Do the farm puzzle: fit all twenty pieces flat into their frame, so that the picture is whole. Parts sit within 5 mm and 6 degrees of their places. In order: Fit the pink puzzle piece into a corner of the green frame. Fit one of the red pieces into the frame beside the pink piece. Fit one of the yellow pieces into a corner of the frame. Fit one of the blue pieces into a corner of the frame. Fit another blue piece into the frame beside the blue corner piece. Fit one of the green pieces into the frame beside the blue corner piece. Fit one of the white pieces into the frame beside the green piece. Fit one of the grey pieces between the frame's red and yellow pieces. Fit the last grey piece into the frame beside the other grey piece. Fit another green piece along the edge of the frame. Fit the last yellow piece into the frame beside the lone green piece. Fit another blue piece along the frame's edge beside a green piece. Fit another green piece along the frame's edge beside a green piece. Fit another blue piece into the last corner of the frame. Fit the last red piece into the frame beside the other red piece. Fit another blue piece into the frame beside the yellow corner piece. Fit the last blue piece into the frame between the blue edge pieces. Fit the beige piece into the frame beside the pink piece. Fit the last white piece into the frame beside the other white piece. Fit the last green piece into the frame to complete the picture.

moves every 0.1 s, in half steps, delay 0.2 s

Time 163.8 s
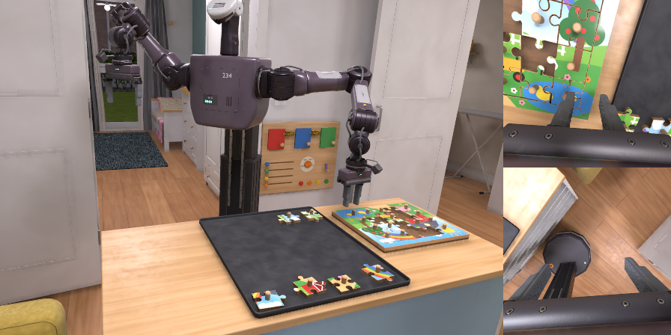C516 R388545576500600500408500540110e371468648 L588620545500600500410500456036e600517612

L500498502 B500499451
B500500466
B500500484
hold
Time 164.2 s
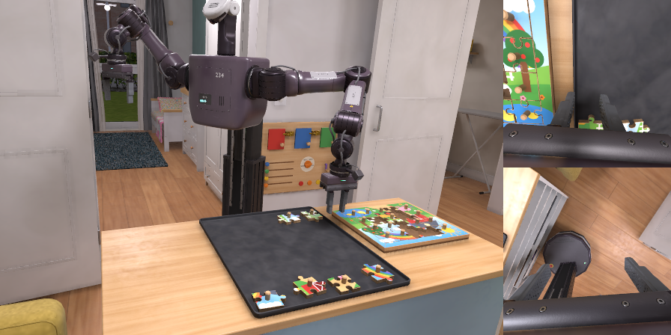C516 R379545592500600500416500555110e375468667 L571620529501600500404501471036e594517592

hold
hold
hold
hold
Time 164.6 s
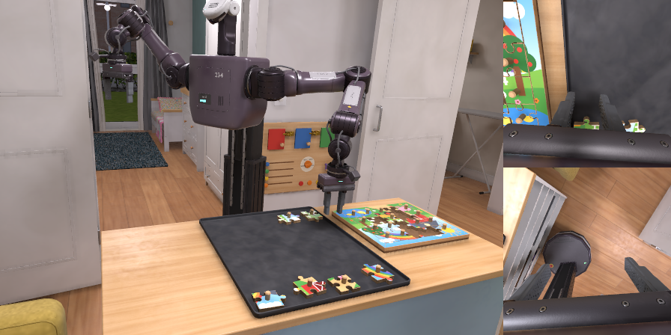C516 R378545594500600500417500556110e376468670 L569620527500600500404501473036e593517588

L491498483500502500500
L484498462500504500500
L476500443500506500500
L470502428500506500500
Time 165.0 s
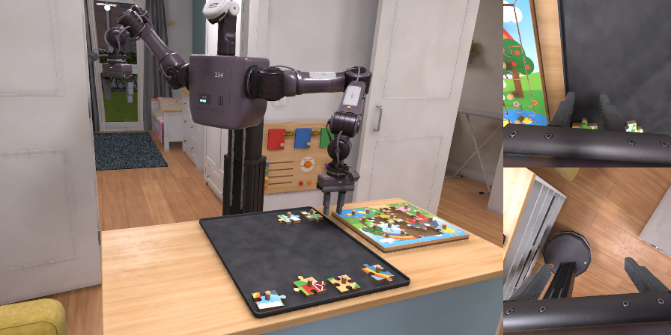C516 R378545594500600500417500556110e376468669 L568620525500600500404500474036e593517587

L463500413500508500500
L459500401500510500500
L457500398498510500500
L457500398498510500500
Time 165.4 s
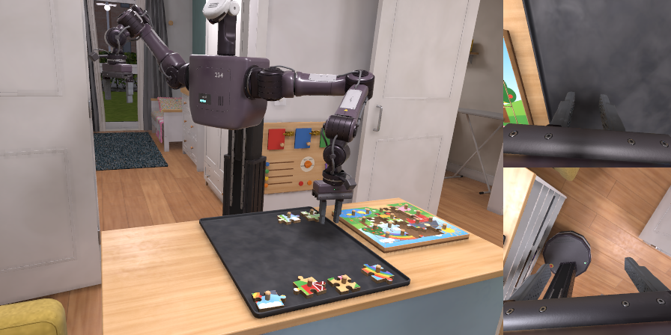C516 R378545593500600500417500556110e376468669 L561620507500600501402500479036e590519570

L459498397500510498500
L456498396500510498500
L456500396498510500500
L456500396498512500500e417514412
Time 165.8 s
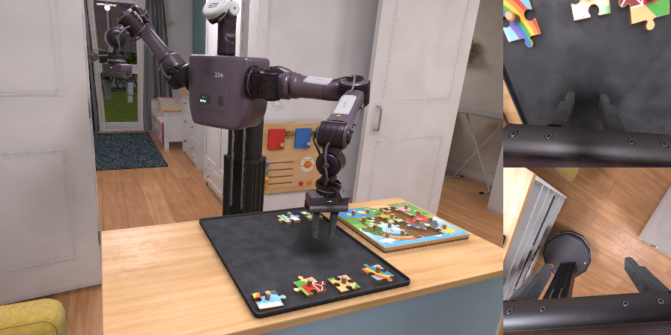C516 R378545594500600500417500556110e376468670 L552621483501600501401501487036e581523548

L456502396498512500500e400510413
L457506400498510500500e385512420
L466514416498508498500e381518431
L475520433498506498500e380522447
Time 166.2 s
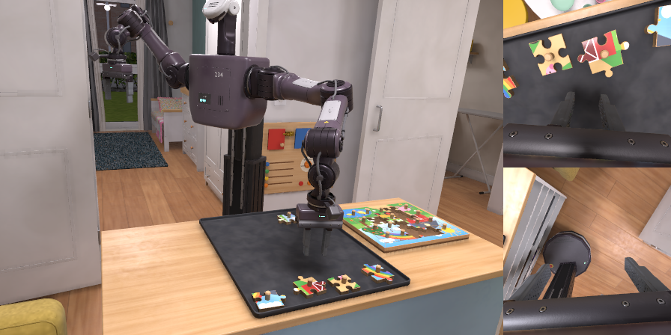C516 R378545594500600500417500556110e375468670 L542622460499600501400500495036e562527529

L485522458498504498500e403526467
L492518479498504498500e432526483
L499510496
hold
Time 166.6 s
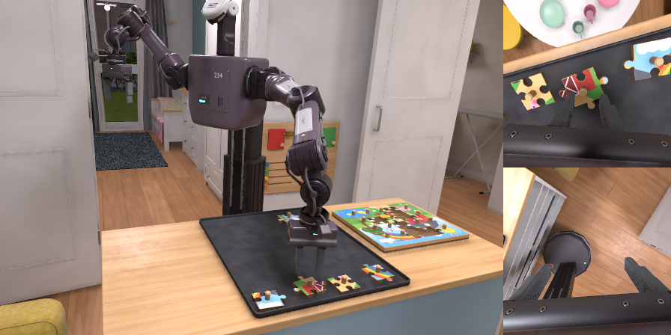C516 R378545593500600500417500556110e376469670 L537627446500600501400500500036e538531517

L503498504
L501498504
hold
hold
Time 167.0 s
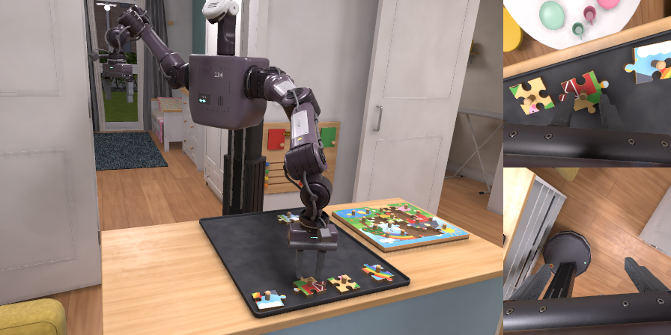C516 R379545594500600500417500556110e376468670 L537628446500600500400500500036e535533517

hold
L501496508
hold
hold
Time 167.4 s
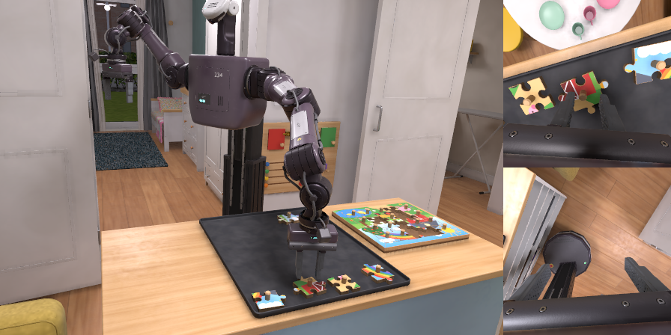C516 R378545594500600500417500556110e376468670 L537628446501600500400501500036e534533517

L499496506
hold
hold
L505512505
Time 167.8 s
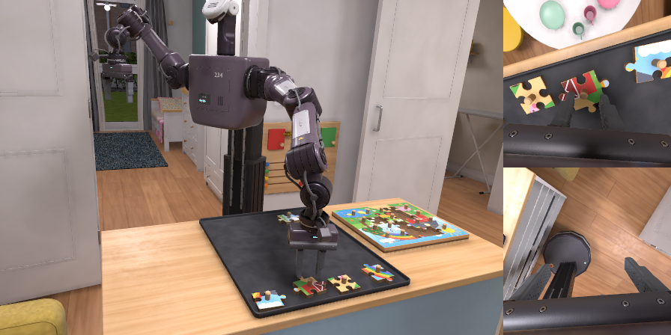C516 R378545594500600500417500556110e376468670 L537628446501600500400501500036e536532517

L509526507500500502464
L505526507
L501518506498500500500
L499508506
